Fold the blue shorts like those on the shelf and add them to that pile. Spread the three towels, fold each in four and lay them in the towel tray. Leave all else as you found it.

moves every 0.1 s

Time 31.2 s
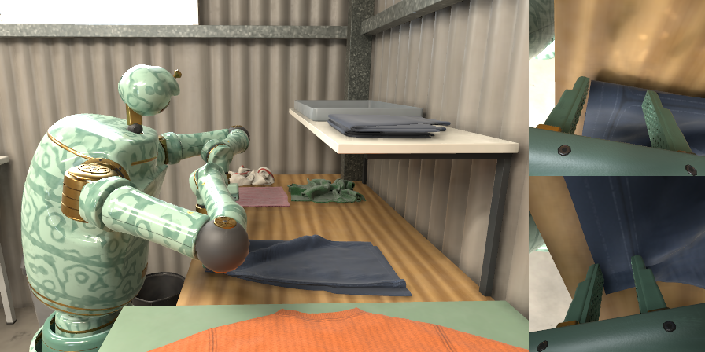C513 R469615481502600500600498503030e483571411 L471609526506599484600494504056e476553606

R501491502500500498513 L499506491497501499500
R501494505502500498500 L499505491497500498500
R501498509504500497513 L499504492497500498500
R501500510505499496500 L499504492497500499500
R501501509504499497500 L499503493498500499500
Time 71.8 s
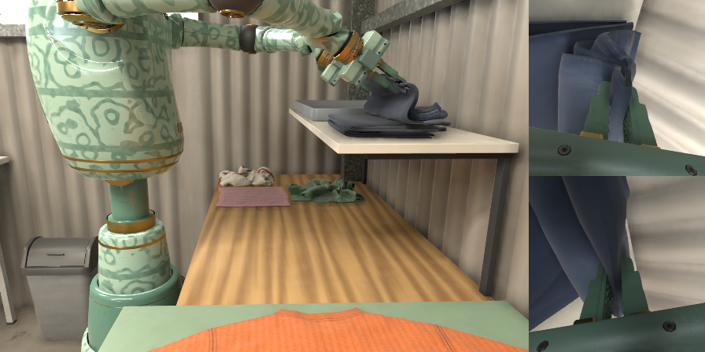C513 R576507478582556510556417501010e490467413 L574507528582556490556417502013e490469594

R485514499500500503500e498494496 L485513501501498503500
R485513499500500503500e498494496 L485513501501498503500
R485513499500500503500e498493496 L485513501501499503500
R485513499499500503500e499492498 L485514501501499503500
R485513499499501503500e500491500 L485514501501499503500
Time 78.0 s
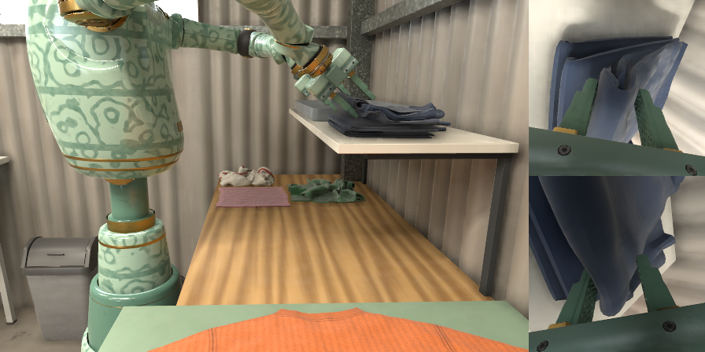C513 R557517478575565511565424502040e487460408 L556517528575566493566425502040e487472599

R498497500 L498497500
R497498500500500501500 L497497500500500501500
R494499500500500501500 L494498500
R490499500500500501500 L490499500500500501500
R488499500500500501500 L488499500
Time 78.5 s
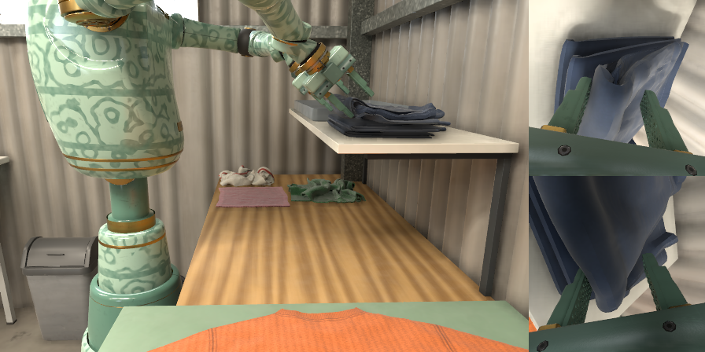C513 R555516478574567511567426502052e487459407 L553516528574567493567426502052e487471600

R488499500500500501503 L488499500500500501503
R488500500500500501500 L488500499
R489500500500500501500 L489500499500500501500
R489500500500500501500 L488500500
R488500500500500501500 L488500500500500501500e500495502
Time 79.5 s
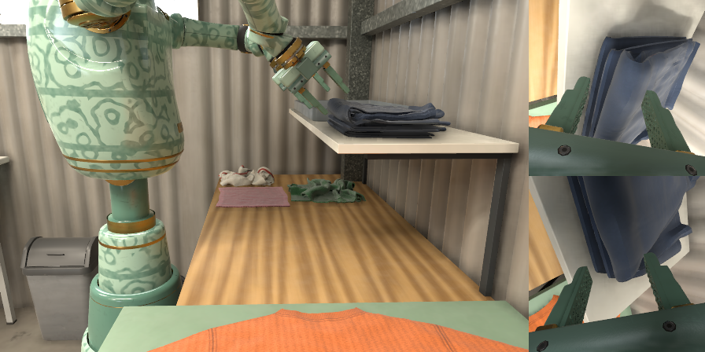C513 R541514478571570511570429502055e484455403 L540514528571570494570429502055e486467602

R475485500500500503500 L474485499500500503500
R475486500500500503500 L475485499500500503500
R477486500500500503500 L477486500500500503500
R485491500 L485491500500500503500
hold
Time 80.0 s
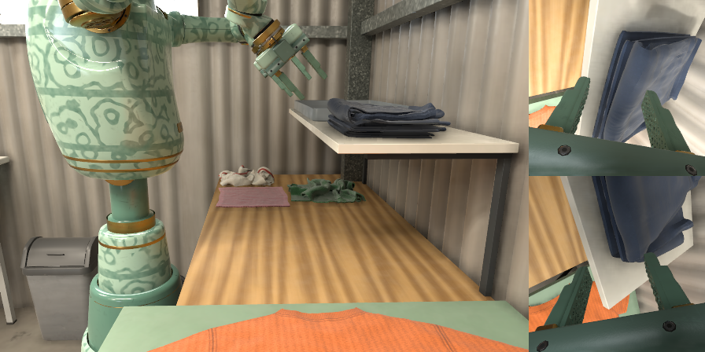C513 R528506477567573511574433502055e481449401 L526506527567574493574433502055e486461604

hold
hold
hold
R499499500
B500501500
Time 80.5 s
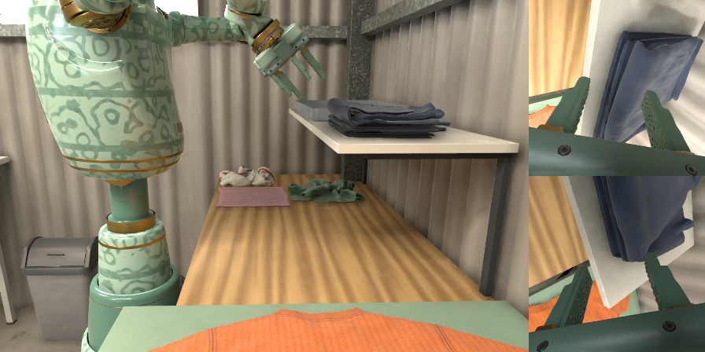C513 R528506477567574511574433502055e481449401 L526506527567574493574433502055e486461603

B498505502
B496512505
B494519508
L498499504 B492525510
B491530512
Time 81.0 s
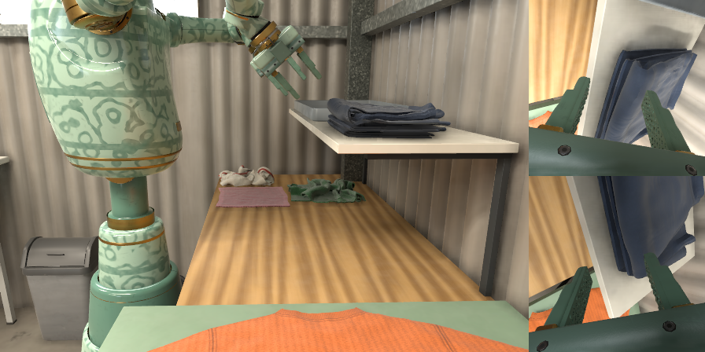C513 R526506485567574512574433503055e480449410 L524506535567574494574433503055e481461613

B489534514
B488538515
B487542517
B485545518
R499499502 B485546519
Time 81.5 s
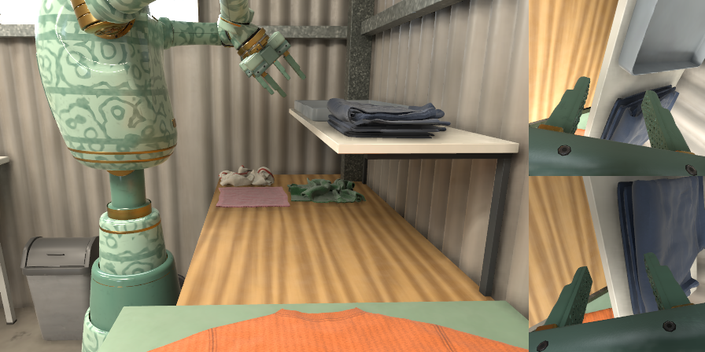C513 R519506516566574517574433508055e478449436 L513506566567574499574433508055e466461638

B485546519
B485545518
B485544518
B486542517
B488539516
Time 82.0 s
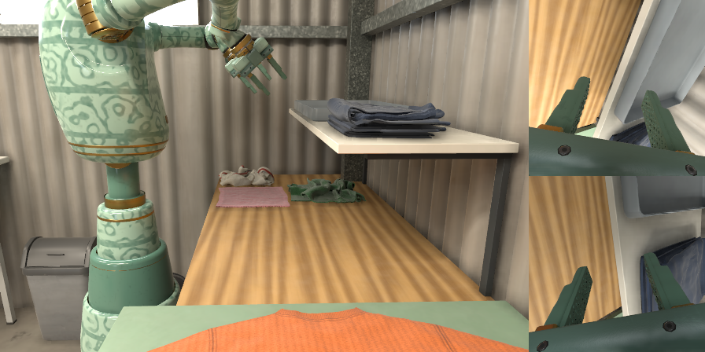C513 R509506545564574521573433513055e474449465 L501506594567574503573433513055e447461666

B489535514
B490530512
B492525510
B495519508
B496512505
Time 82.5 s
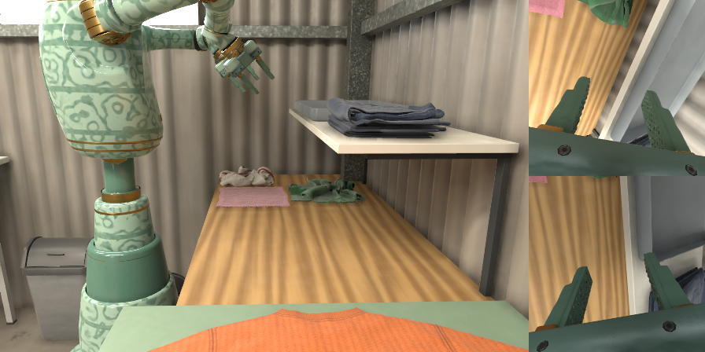C513 R501506568563574524572433517055e470449483 L489506616567574506572433517055e435461683

B498506502
hold
hold
hold
hold
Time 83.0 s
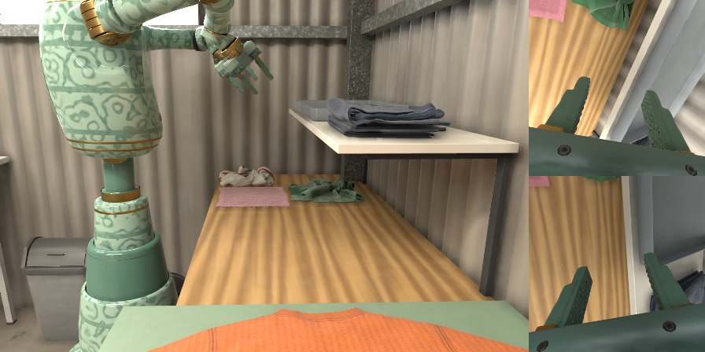C513 R500506569563574524572433517055e469449485 L489506618567574506573433517055e434461685

hold
hold
hold
R492511512499501504500 L493511514500501504500
R484522525499502508500 L486522530500502509500
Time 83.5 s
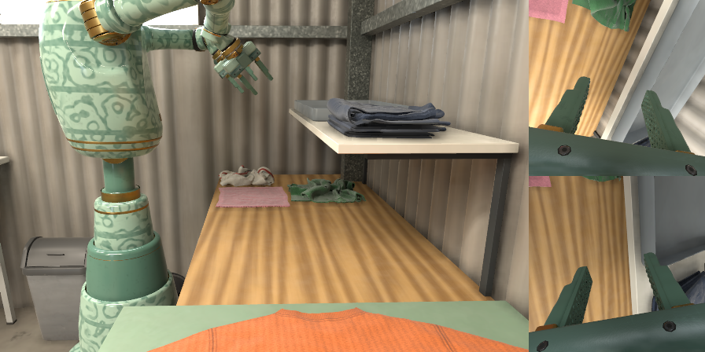C513 R499508571561575523574435517055e471450488 L488508620565576506574435516055e432462687

R482526532499502510500 L483526537500502510500
R482526532498502510497 L483526536500502510497
R481526528499502510500 L483526533501502510500
R481525527499502510500 L483525533501502510500
R482525528499502510500 L483524534501502510500
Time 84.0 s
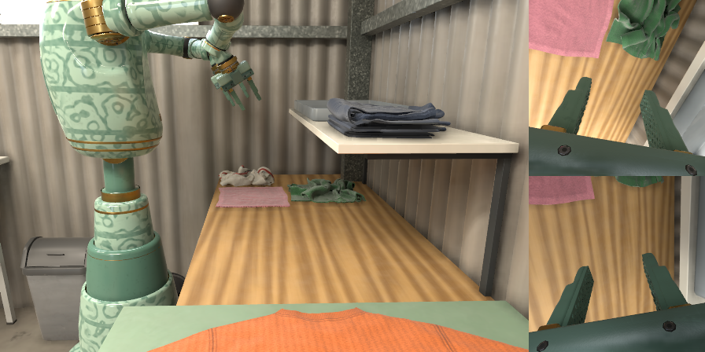C513 R490522586548585519585449515052e478457508 L479521638551586505585449513052e416468701

R482525530499502510500 L483525535500502511500
R481525530499502510500 L483526535500502511500
R481525529499502510497 L484525534501503510497
R478527526499503511500 L483526531500503511500
R475529525500504512500 L482528529500504511500
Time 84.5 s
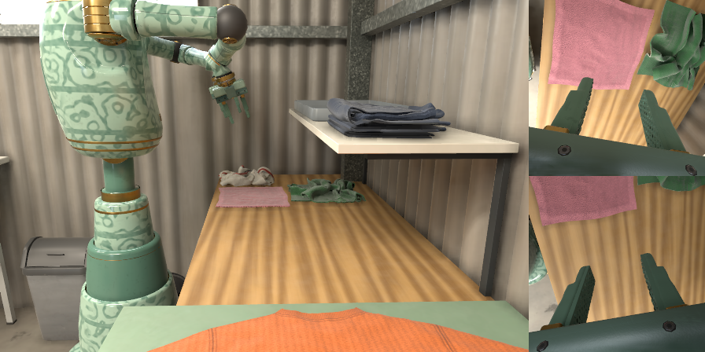C513 R479536602532594514593467512049e478468527 L470536657533594503594467508049e402472708

R473530525500504512500 L481529529500504512500
R473530525500504512497 L481529529500504512497
R473530525500504512500 L481529529499505512500
R475527522499504511500 L482527527499504511500
R484516513500503506500 L490516516500502507500
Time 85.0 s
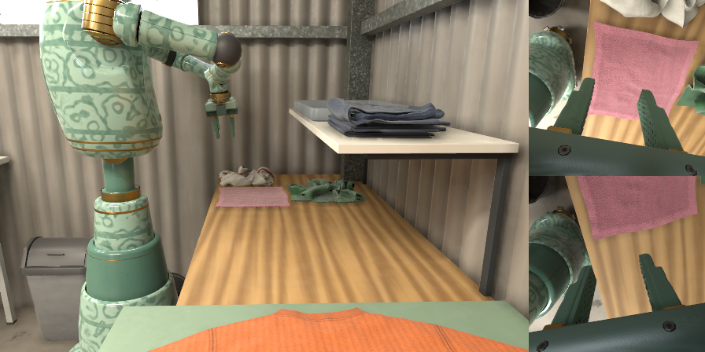C513 R463554617508599510600491504046e473483541 L459554674509600500600491500046e395475710

L496505505
R500500499
R500500499500500500500
L500499500
R500499500
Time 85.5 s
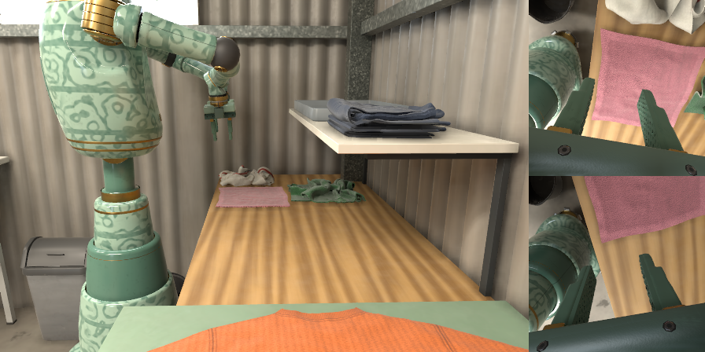C513 R461555618507599511600493502046e472484542 L458555676507600500600493500046e395475710

hold
hold
hold
R501500499 L501500499
hold
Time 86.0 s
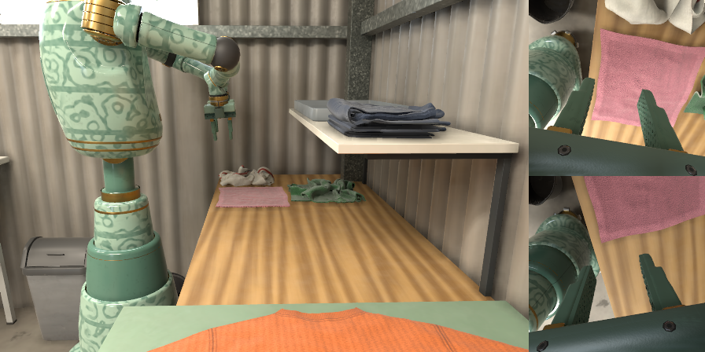C513 R462555618507599511600493503046e472484542 L458555676507600500600493500046e395475710

hold
hold
R499501500 L499501500
R499505500e501502501 L499505500e499506500
R500510500e502506501 L500510500e498514501
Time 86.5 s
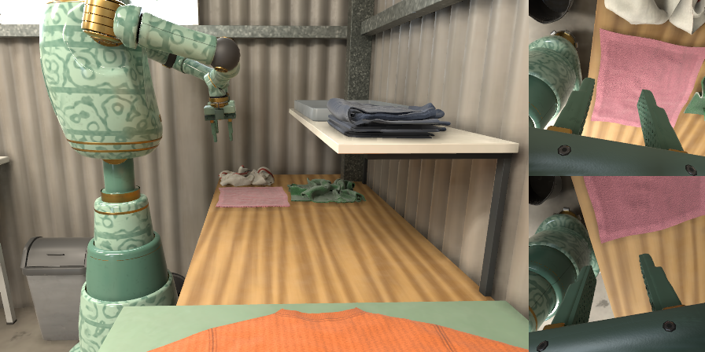C513 R462557618507599511600493503046e472484542 L458557676507600500600493500046e395476710

R500515500e503511501 L500515500e498521501
R500520500e503515502 L500520500e499524501
R500524500e503518502 L499524500e499527501
R499525500e503520502 L500525500e499527501
R499521500e503519501 L500522500e500525501
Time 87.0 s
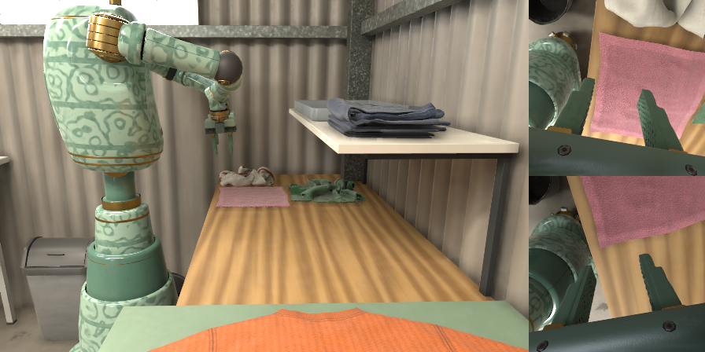C513 R462570618507599511600493502046e474493543 L458570676507600500600493500046e395490710

R500519500e504518501 L500519500e500523501
R500520500e504518501 L499520500e500523501
R499521500500500501500e504519501 L500520499e500523501
R499519500e504518501 L500519499e500522501
R500517499e504517501 L499518500e500521502
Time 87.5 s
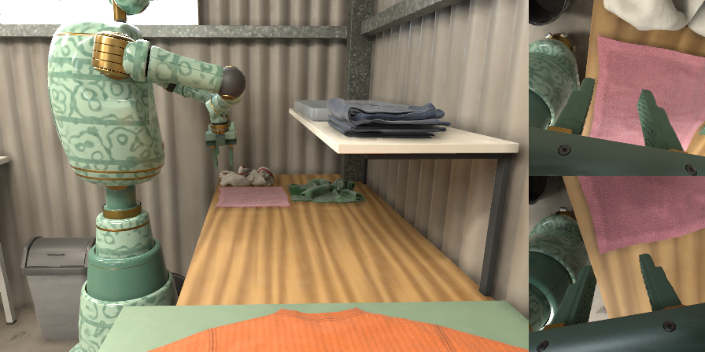C513 R462580618506599511600494502046e476504544 L458580676507600500600493500046e395503711

R500518499e504518501 L499519500e500522502
R500520500e504519502 L500520500e501523501
R500519500e505518502 L500519500e501522502
R499520500e505519502 L499520500e501522502
R499520500e505520502 L500519500e501523502
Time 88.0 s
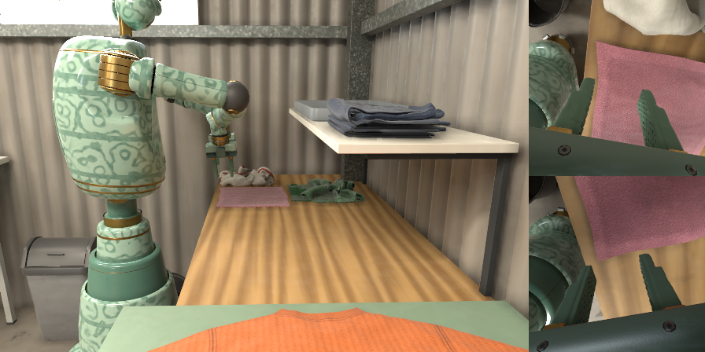C513 R462591618506599511600494503046e479514545 L458591676507600500600493500046e395515712

R500520500e505519502 L500519499e501523502
R500520500e505519502 L499520499e501523502
R500519500e506519502 L500520500e501523502
R500519500e506518502 L500519500e500524502
R500517499e506516502 L500516500e500522502
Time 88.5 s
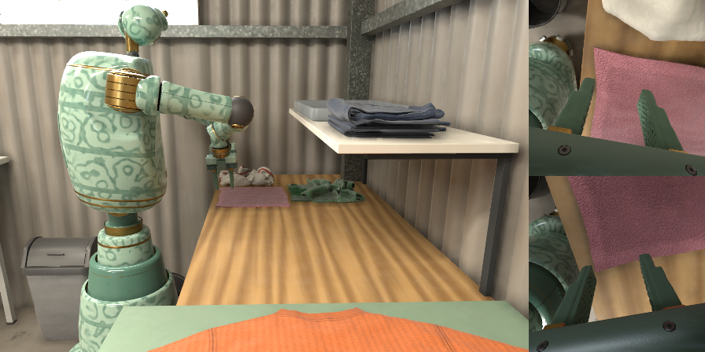C513 R462602618506599511600494502046e482525546 L458602676507600500600493500046e395528713

R499511500e507512502 L500512500e500518503
R499506500 L499506500e499512502
R500501500500500499500
hold
hold
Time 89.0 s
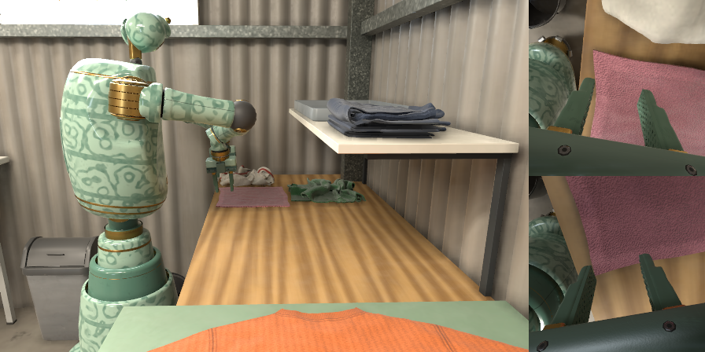C513 R462605618507599511600493503046e484528547 L458605676507600500600493500046e395533714

hold
hold
R496511499 L497511499500501500500
R493521499500499501497 L495521498500501500497
R493525499 L494524498
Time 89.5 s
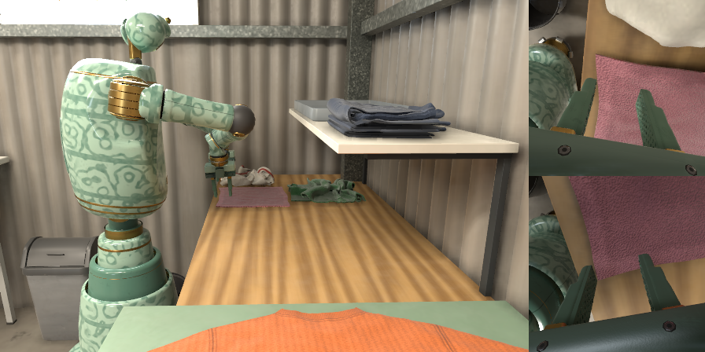C513 R460611618506599510600494503043e483531548 L457611675506600500600494499043e394535713

R494523499 L495522498
R495516499 L496516499500500499500
R498510499 L498509500
R500507500 L500507500
R500506500 L500507500
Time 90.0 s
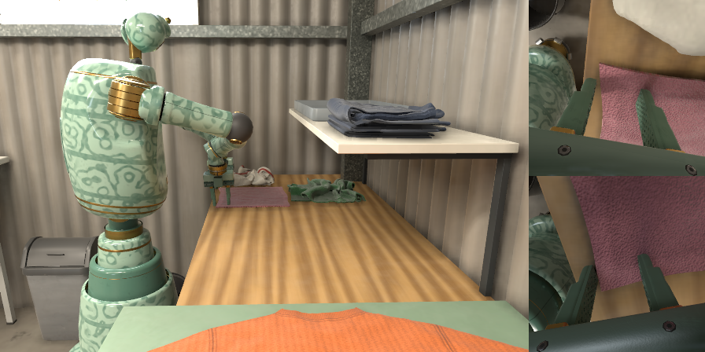C513 R459618617506599511600494503043e481537548 L456618675507600500600493499043e394538712

R500506500 L500506500
R499507500 L500505500
L500504500
hold
hold
R501507500500500499495 L501501500500500500495
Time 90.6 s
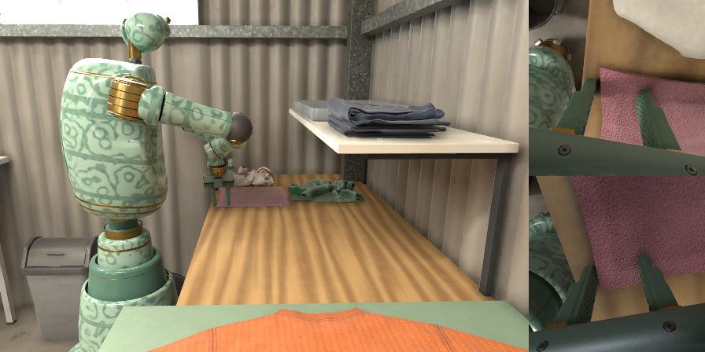C513 R459619617506599511600494503042e481537548 L456620675507600500600493499043e395539712

R503507500500500499490 L503501500500500500490
R505506500 L504501500
R507506499500501499492 L504501500500500501493
R507506499 L504501500
R507506499500500499494 L504501500500500500494
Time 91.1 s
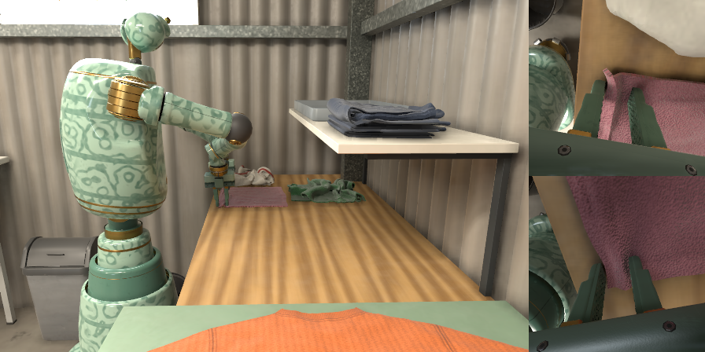C513 R459619618505599510600494503025e481537548 L457620675507600500600493499026e396540712

R507506499 L504502501
R507506499500500499493 L504502501500500500494
R507506499 L504501500
R507506499500501499493 L504502500500500501493
R507506499500501499493 L504502500500500500493
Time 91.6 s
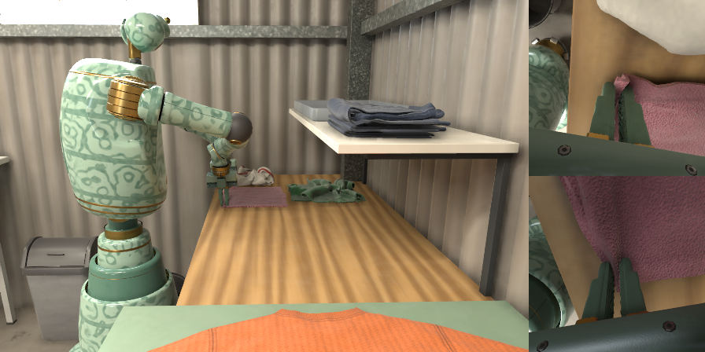C513 R461619618506599511600494504008e481537548 L459620675507600500600493499006e397540711

R506506499 L504502501500500500500
L503502501
hold
hold
R506496499500500499500 L504493501
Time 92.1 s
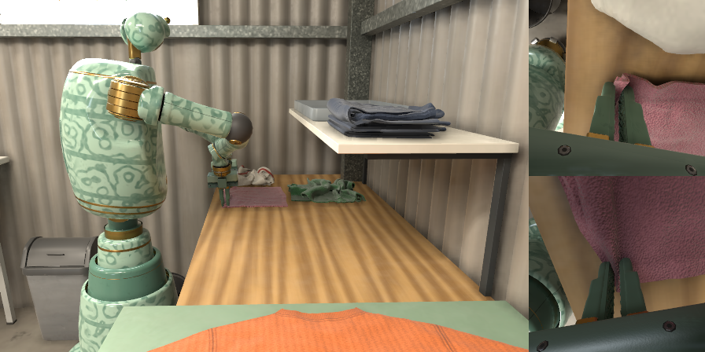C513 R462619618506599511600494503008e481537548 L460620675507600500600493499006e398540711

R509486499 L507485501500500499500
R508479500501500499500 L508480500500500499490
R507477500501500498500 L507479500500500499500
R512480500500500497500 L511481500500500498500
R517483500500500497500 L516483500500500497500
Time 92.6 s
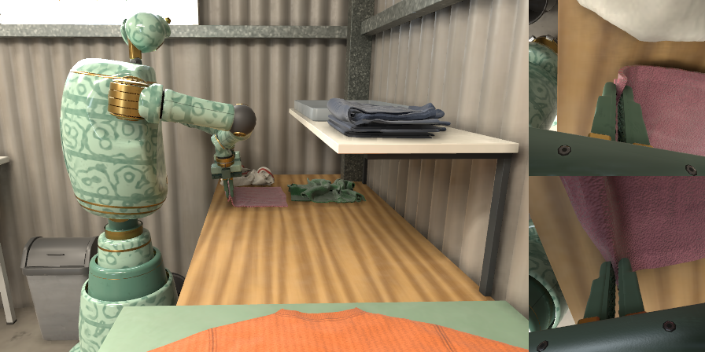C513 R468609618509599512600491503006e484530546 L464610675510600500600490499005e399537712

R519484500501500498500 L519484501500500497500
R519485500501500497500 L520485501500500497500
R521488500501500496500 L522488501500500496500
R524491501501500496500 L524491501500499496500
R526492501501500496500 L526493501500499496500
